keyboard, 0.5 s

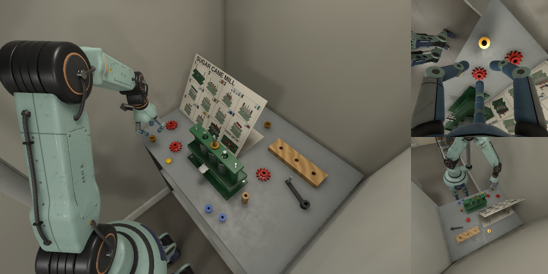R -282 698 548, 0 100 0, 70 0 71, 45, tips 0 -30 146, 26 15 147, -26 16 146. Base. Camera 1659, -6 82 58, 100 7 0

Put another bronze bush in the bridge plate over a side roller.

> a35 f49 w19
